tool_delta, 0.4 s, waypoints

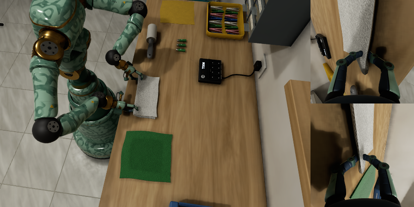R -82 896 467, 87 50 -1, 50 -87 -5, 3, tips 0 -9 95, 0 4 95. L -67 895 632, 66 74 -14, -74 67 8, 2, tips 0 11 96, 0 -3 95. Camera 920, 0 87 49, 100 0 0

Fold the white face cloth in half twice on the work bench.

R500500500500500500497t500513494i500483490 L500500500499500500578t500537502i500454502
